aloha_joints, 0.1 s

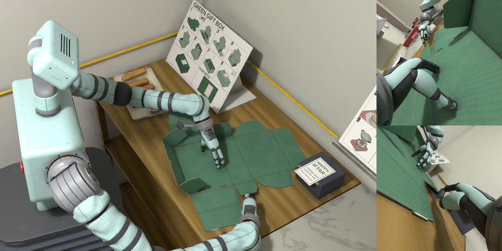R joints 31 32 -16 65 124 -58 -75, 574 -202 7, 40 44 -81, 33 75 57, 0, tips 27 66 79, 22 82 104, 4 33 53. L joints 47 24 -36 76 88 -76 -18, 526 48 13, 2 -4 -100, -29 96 -4, 81, tips 12 10 102, 18 -89 104, 3 -88 106. Torso joints 269. Base. Camera 66 -1131 1372, 22 69 -69, 95 -32 -2
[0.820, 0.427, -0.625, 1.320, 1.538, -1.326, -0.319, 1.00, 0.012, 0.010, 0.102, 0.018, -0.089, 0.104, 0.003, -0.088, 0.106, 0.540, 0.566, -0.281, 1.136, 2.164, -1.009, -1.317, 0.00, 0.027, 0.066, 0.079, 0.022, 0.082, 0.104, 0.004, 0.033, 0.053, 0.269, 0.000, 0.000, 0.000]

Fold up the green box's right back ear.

[0.821, 0.411, -0.634, 1.270, 1.534, -1.323, -0.340, 0.88, 0.013, 0.005, 0.103, 0.018, -0.089, 0.104, 0.002, -0.089, 0.107, 0.560, 0.564, -0.324, 1.193, 2.102, -0.956, -1.247, 0.00, 0.027, 0.066, 0.079, 0.029, 0.103, 0.096, 0.004, 0.033, 0.053, 0.268, 0.000, 0.000, 0.000]
